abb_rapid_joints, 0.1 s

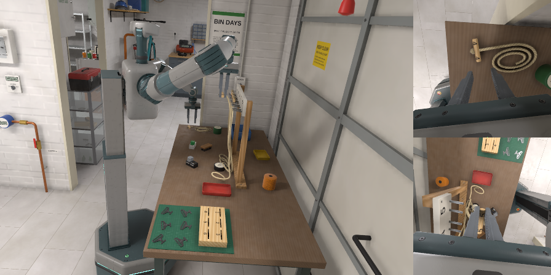R joints 145 56 -116 122 -54 94 -9, 424 -302 532, 0 0 -100, -94 35 0, 15. L joints 89 67 -122 94 87 -57 -71, 533 517 79, 1 -1 -100, 99 -15 1, 47. Torso joints 827. Base. Camera -177 -1628 899, 34 86 -39, 94 -34 8
T_ROB_R: MoveAbsJ [145.4,56.4,-115.7,122.3,-54.3,93.9,-9.4], vmax, fine, tool0;
T_ROB_R: g_MoveTo 14.6;
T_ROB_L: MoveAbsJ [89.4,66.8,-122.2,94.1,87.1,-56.8,-70.6], vmax, fine, tool0;
T_ROB_L: g_MoveTo 46.6;
Set_torso [827.1];
Set_base [0.0,0.0,0.0];

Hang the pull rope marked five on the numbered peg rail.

T_ROB_R: MoveAbsJ [145.2,56.4,-115.8,122.1,-54.4,93.9,-9.7], vmax, fine, tool0;
T_ROB_R: g_MoveTo 0.0;
Set_base [0.1,0.0,0.0];
